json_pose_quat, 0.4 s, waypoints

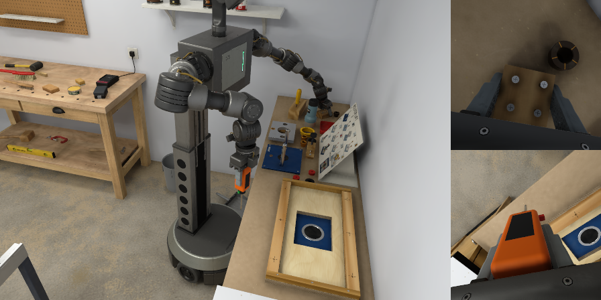R 421 -421 307, 0 0 -100, 16 99 0, 42. L 408 818 27, 26 43 -86, 86 -51 0, 60. Base. Camera 825 -1256 1064, -41 71 -56, 86 51 2
{"right": {"position": [0.421, -0.421, 0.307], "rotation": [0.001, 0.078, 0.997, 0.000], "gripper": 0.042}, "left": {"position": [0.408, 0.818, 0.027], "rotation": [0.128, -0.839, -0.478, -0.226], "gripper": 0.060}, "base": [0.000, 0.000, 0.000]}

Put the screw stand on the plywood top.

{"right": {"position": [0.421, -0.421, 0.308], "gripper": 0.032}, "left": {"position": [0.408, 0.819, 0.049], "rotation": [0.127, -0.840, -0.476, -0.225], "gripper": 0.050}}
